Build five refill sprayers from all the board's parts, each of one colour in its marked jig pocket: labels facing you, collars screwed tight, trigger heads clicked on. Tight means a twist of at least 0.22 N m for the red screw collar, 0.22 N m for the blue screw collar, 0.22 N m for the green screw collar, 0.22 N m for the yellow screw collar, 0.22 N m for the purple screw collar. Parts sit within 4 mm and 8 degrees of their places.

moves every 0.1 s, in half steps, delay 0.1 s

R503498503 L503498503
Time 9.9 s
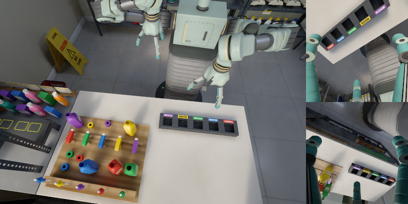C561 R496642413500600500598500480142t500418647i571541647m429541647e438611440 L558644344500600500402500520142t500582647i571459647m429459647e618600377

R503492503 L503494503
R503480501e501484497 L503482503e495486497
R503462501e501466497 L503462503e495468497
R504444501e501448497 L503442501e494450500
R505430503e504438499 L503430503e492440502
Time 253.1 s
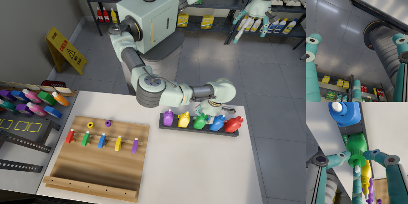C561 R562683330500600500418500443028t500478646i520511645m482511646e494609322 L604620409500600500431500428142t500582647i571459647m429459647e612577477

R496500500500618500500
R496500500500618500500
R496502500498618500500
R498502500498618500500
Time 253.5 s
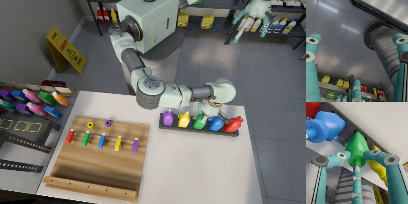C561 R562683330500600500401500514028t500478645i520511645m482511646e493612321 L604620409500600500431500428142t500582647i571459647m429459647e612577477

R498502502498618500500
R496500500500618500500
R496500500500618500500
R496502500500618500500
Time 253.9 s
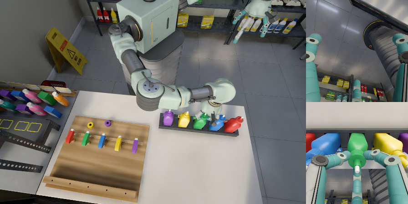C561 R562683330500600500425500566028t500478645i520511645m482511646e493614321 L604620409500600500431500428142t500582647i571459647m429459647e612577477

R498502502498618500500
R496502502498618500500
R496500502500618500500
R496500500500618500500
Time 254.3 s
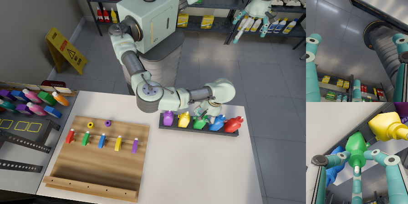C561 R562683330500600499481501598028t500478645i520511645m482511646e493617320 L604620409500600500431500428142t500582647i571459647m429459647e612576477

R498502500500618500500
R498502502500618500500m524483485
R498502502500618500500
R496502502500618500500
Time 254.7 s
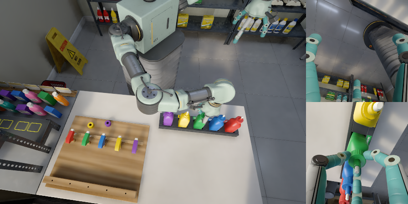C561 R562683330500600500546500589028t500478645i520511645m481511646e492621320 L604620409500600500431500428142t500582647i571459647m429459647e612576478

R496500502500618500500
R496502502500618500500
R498502502500618500500
R498502502500612500500
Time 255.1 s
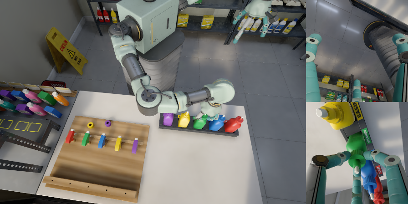C561 R562683330500600500591500542028t500478645i519511645m481511646e492624320 L604620409500600500431500428142t500582647i571459647m429459647e612577478

R498502502500582500500
hold
hold
hold
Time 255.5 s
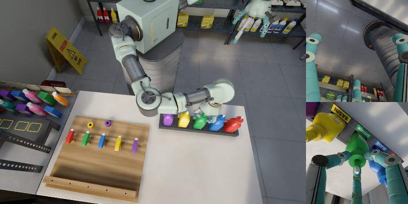C561 R562683330500600500600500499028t500478645i519511645m481511646e492628321 L604620409500600500431500428142t500582647i571459647m429459647e612577478

hold
hold
R498498502500500500500
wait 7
R498500502500498500500t500514494i482490491m518488490
R498502502500492500500t500504499i495497498m505496498
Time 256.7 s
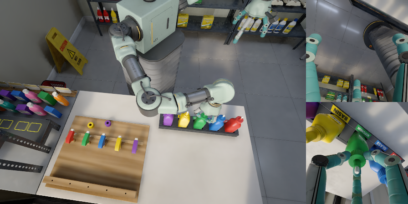C561 R562683330500600499600500498028t500478645i519511645m481511646e492628321 L604620409500600500431500428142t500582647i571459647m429459647e612576478

R498502502500482500500t500499500i501500500m499500500
R496502502500466500500t500498500i502501500m498501500
R496502500500430500500t500497500i503501500m498502500
R498500500502394500500
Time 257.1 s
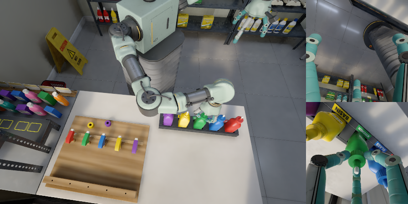C561 R562683330500600499600500507032t500476646i521513646m479511646e492627321 L604620409500600500431500428142t500582647i571459647m429459647e612576478

R498496500502368500500i502501500
R498494502502356500500
R496496502500354500500m498501500
R498496502500352500500t500499500i501500500m498502500
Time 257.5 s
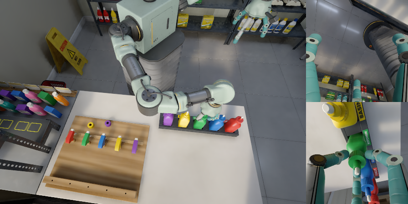C561 R562684330500600500575500566037t500474646i523514646m478513646e492623320 L604620409500600500431500428142t500582647i571459647m429459647e612576478

R498496502500352498500t500498500i501500501
R498496502500352498500i501501501m498501500
R498496500500352500500
R498496500500354500500i501500500
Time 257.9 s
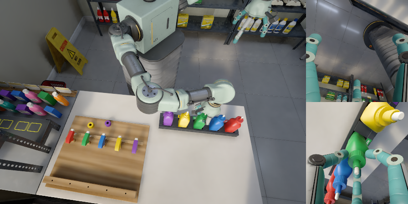C561 R562684330500600500502500600040t500472646i524514646m476514646e492619320 L604620409500600500431500428142t500582647i571459647m429459647e612576478

R498496502502352500500i501500500
R498496502502352500500
R498496502500352500500
R498496502500354500500
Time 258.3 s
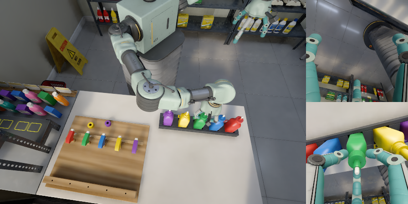C561 R562683330500600501428499569042t500472646i525514647m475514646e493614321 L604620409500600500431500428142t500582647i571459647m429459647e612576478

R498496502500354498500
R496496500502352498500
R496496500502352500500
R498496500500352500500
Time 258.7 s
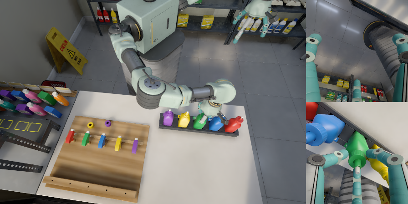C561 R562683330499600500400499494042t500472646i525514647m475514646e493611321 L604620409500600500431500428142t500582647i571459647m429459647e612576478

R498496502500352500500
R498496502500352498500
R498496502502352498500
R498496502502352500500
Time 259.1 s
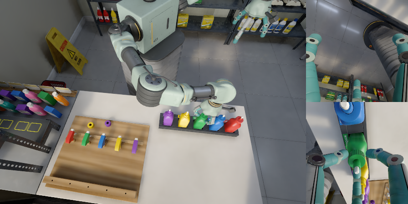C561 R562683330499600500437500422042t500472646i525514647m475514646e494608322 L604620409500600500431500428142t500582647i571459647m429459647e612576478

R496498502500352500500
R498496502500352500500
R498496502500352500500
R498496502502360500500
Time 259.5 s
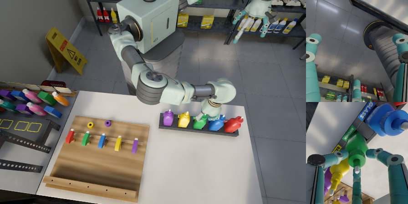C561 R562683330499600500515500401042t500472646i525514647m475514646e494605323 L604620409500600500431500428142t500582647i571459647m429459647e612576478

R498498500502400500500
R498498500500444500500
hold
R496496502500494500500
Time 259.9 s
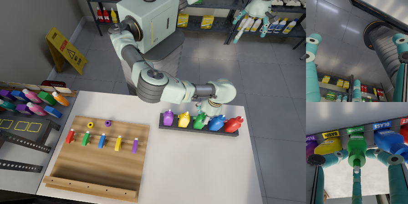C561 R562683330499600500571501429042t500472646i525514647m475514646e495604323 L604620409500600500431500428142t500582647i571459647m429459647e612576478

hold
hold
hold
R498498502500502500500t500504500i496498500m504498500
R498498502500506500500
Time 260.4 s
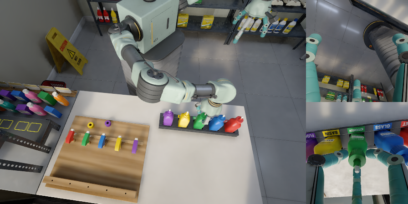C561 R562683330499600500573501431042t500472646i525514647m475514646e495604323 L604620409500600500431500428142t500582647i571459647m429459647e612576478

R498498502500508500500i496498500m504498500
R498498502500508500500t500504500i496498500m504498500
R498498502500508500500t500499500i499499500m501500500
R498500502500510498500t500507497i489494495m510494495
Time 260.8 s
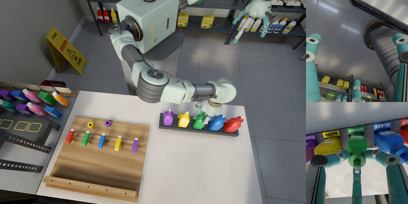C561 R562683330499600500570501428033t500476646i522512647m479512647e495604323 L604620409500600500431500428142t500582647i571459647m429459647e612576478

R498502500500528498500t500515493i480488489m519488489
R498502500500558500500t500521490i474485484m525485484
R496502500500588500500t500519491i475487485m524486486
R496500502498606500500
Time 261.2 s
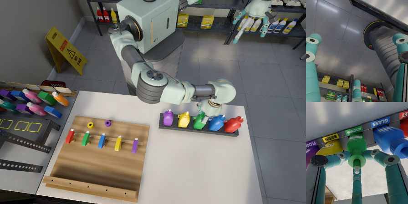C561 R562683330500600501555501416029t500477645i520510646m481512645e495604323 L604620409500600500431500428142t500582647i571459647m429459647e612576478

R496502502498612500500m522485487
R498502502498612500500
R498502502500614500500
R498500500500614500500
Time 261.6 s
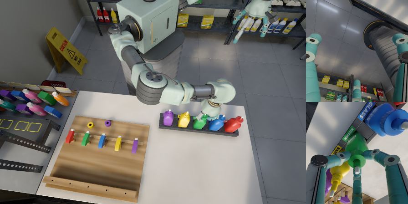C561 R562683330500600500496500400029t500478645i520510645m481512645e494606323 L604620409500600500431500428142t500582647i571459647m429459647e612576478

R498500500500614500500
R498502500500614500500
R498502502500614502500
R496502502500614502500
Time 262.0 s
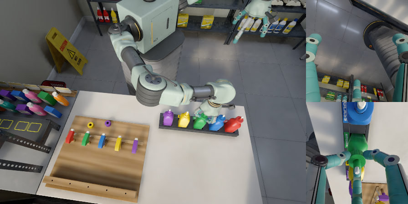C561 R562683330500600500437500422029t500478645i520510645m481511645e494608322 L604620409500600500431500428142t500582647i571459647m429459647e612577477

R496500502498614502500
R498500502498614500500i475489486
R498500502498614500500
R498502502500614500500
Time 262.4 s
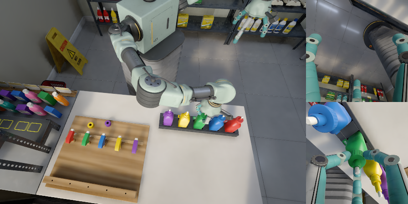C561 R562683330500600500403500476029t500478645i520511645m481511645e494609322 L604620409500600500431500428142t500582647i571459647m429459647e612577477

R496502500500614500500
R496500500500614500500
R496500500500614500500
R498502502500614502500m522484487
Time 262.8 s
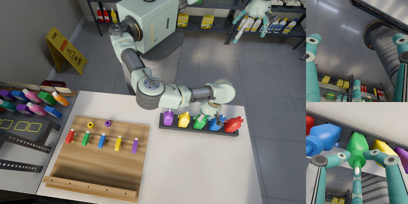C561 R562684330500600500408500538029t500478645i520511645m481511645e493612321 L604620409500600500431500428142t500582647i571459647m429459647e612576477

R498502502500614502500
R498502502500614502500
R496502502498614500500
R496502500498604500500i473491486m520483487
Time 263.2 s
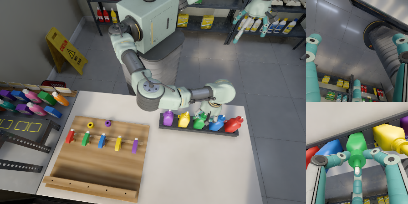C561 R563684330500600500448499586028t500478645i521509645m483513645e493614321 L604620409500600500431500428142t500582647i571459647m429459647e612576478

R496502500500590500500i471493485m517481487
R494502500500568500500i469496485m514478487
R496498500500500500500i468499485m512476488
Ri467500485m511474488
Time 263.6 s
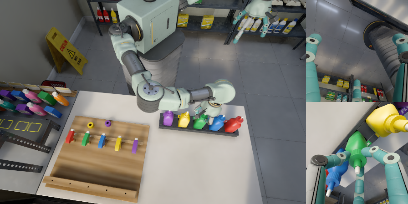C561 R563684330500600500492500600029t500478645i524504645m487516644e493617321 L604620409500600500431500428142t500582647i571459647m429459647e612577478

hold
Rt501519491i467500485m512474487
hold
Rt501518492i469498485m514476487
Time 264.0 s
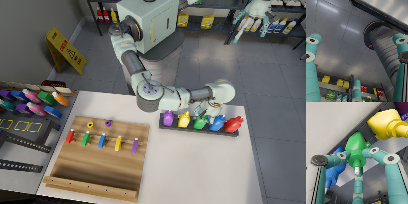C561 R563684330500600500479500598028t500478645i522507645m484514645e493616321 L604620409500600500431500428142t500582647i571459647m429459647e612576478

R498498502t500509497i485497495m509489495
R498496502t500499500i500499500m501500500
Rt500498500i501501500m499501500
R496496500t500497500i502502500m497501500
hold
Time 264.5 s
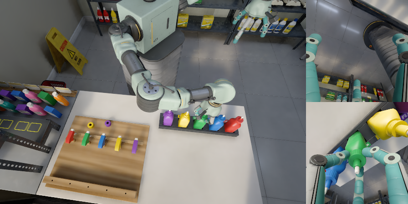C561 R563684330500600500480500598033t500475646i524506646m484517645e493616321 L604620409500600500431500428142t500582647i571459647m429459647e612576478

Ri501502500
Rt500501500m499499500
R498496502
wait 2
R498498502t500503501i494503501m500495501
hold
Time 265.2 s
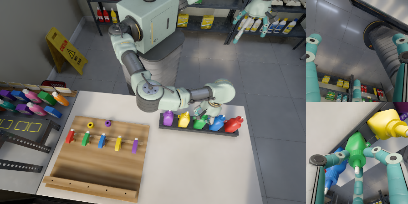C561 R562683330500600500480500598035t500475646i525509646m481516645e493616321 L604620409500600500431500428142t500582647i571459647m429459647e612576478

R498500502t500498501m497497501
Rt500502499i496499499m502496499
Rt500506497i493496496m507494496
R498500500500498500500i492497496m508494496
R498498500500490500500t500507497i490496496m509493496
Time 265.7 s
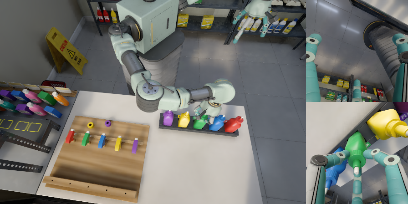C561 R562684330500600500480500598031t500476646i521510646m480513646e493616321 L604620409500600500431500428142t500582647i571459647m429459647e612576478

R498498502500480500500t500508497i490496496m509493496
R498498502500472498500
R498498502500468498500
R498498500500476500500m510495496
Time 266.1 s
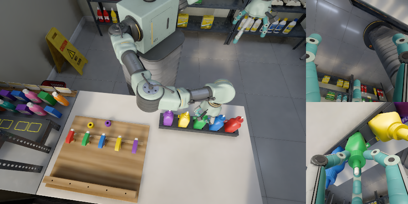C561 R562684330500600500472500596030t500477646i520511646m480512646e493616321 L604620409500600500431500428142t500582647i571459647m429459647e612576478

hold
hold
hold
hold
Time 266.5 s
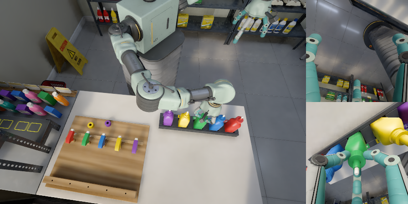C561 R563684330500600500462500592030t500477646i520511646m480512646e493615321 L604620409500600500431500428142t500582647i571459647m429459647e612576478

R498496502t500503499i496497498m505497498
Rt500499500i499500500m500499500
Rt500498500i501501500m499501500
R498496502t500498500i502502500m498501500
Rt500497500i503502500m497502500
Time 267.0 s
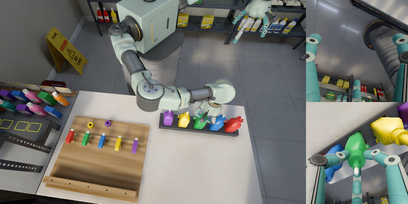C561 R563684330500600500462500593033t500475646i521511646m479513646e493615321 L604620409500600500431500428142t500582647i571459647m429459647e612576478

R496490502t500492500i508505500m493504500
R496462502t500486500i513507500m488507500
R494426502i511507500m489506500
R480386502500496498500
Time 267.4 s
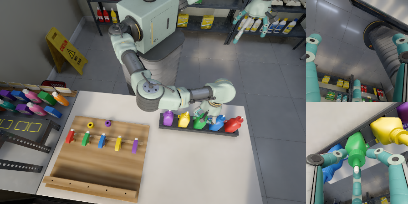C561 R562682330500600500462500592049t500467646i528516646m472516646e493614321 L604620409500600500431500428142t500582647i571459647m429459647e612576478

R456370501500492500500i503502500
R410396501500482500500
R364440502500474500500
R332484502502468500500t500499501
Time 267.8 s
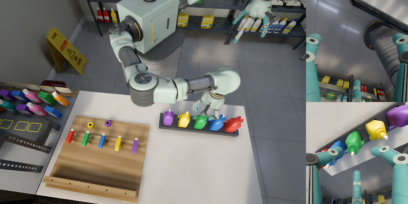C561 R557664330501600500458501591064t500460646i535520646m465520646e486603320 L604620409500600500431500428142t500582647i571459647m429459647e612576478

R318508499502464500500
R316518499502464502500
R316522501500462502500
R320524503500464502500
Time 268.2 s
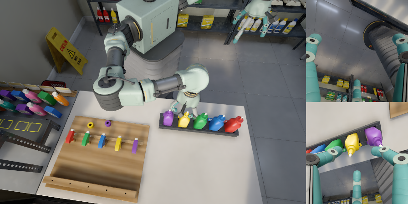C561 R529663330501600500442501581065t500459647i535520646m465520646e460603315 L604620409500600500431500428142t500582647i571459647m429459647e612577478

R320528503500464502500
R322530503500464502500
R320534503500464502500
R322538503500464502500
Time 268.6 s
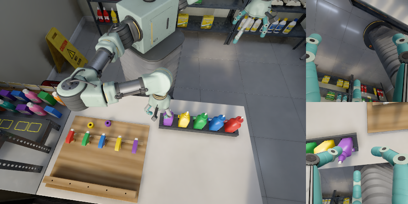C561 R500668329501600500427501568065t500459647i535520646m465520646e430608319 L604620409500600500431500428142t500582647i571459647m429459647e612577477

R324542505502464502500
R326544506500464502500
R326548506500464502500
R328552504500464500500
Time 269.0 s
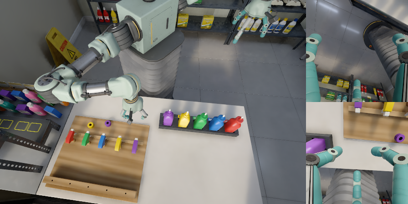C561 R471674330501600500414501552065t500459647i535520646m465520646e400620334 L604620409500600500431500428142t500582647i571459647m429459647e612577477

R328554504500464502500e380564658
R328556504500466502500e398544663
R328558504498466502500e418528661
R328560504498466502500e436510651
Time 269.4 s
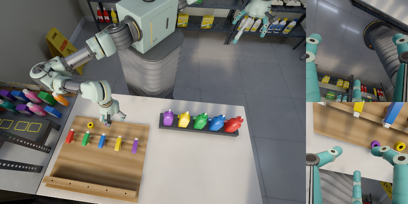C561 R443684330501600501406501534065t500459647i535520646m465520646e379632359 L604620409500600500431500428142t500582647i571459647m429459647e612577477

R330560504498464502500e452496635
R338560504500466502500e464492616
R352562504500470502500e477494592
R390564502500478500500e487506562
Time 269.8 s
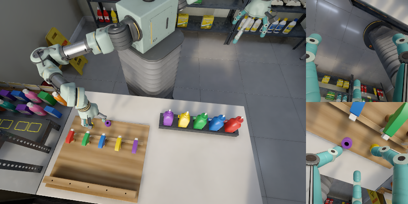C561 R415694330501600501401501515065t500459647i535520646m465520646e369633383 L604620409500600500431500428142t500582647i571459647m429459647e612577477

R432562503498486500500e498518532
R468546502
R488524502498496502500
hold
